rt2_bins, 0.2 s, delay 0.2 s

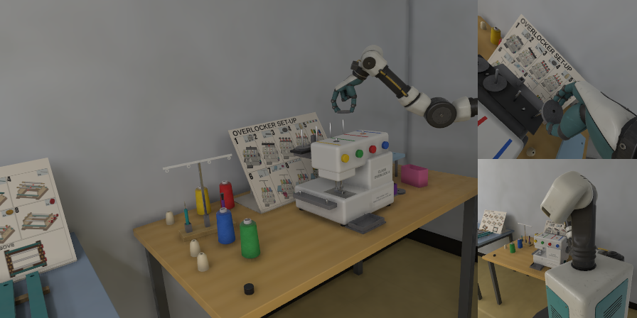R 632 -490 1077, 2 -1 -100, 67 -74 2, 47, tips 15 16 124, 24 78 125, 6 77 125, -10 42 56, -22 42 51. Base. Camera 1133 905 1277, -4 -97 -25, -99 7 -10

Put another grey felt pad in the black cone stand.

0 128 128 126 128 128 128 171 128 128 128 128 128 128 128 128 128 128 128 128 128 128 128 128 128 128
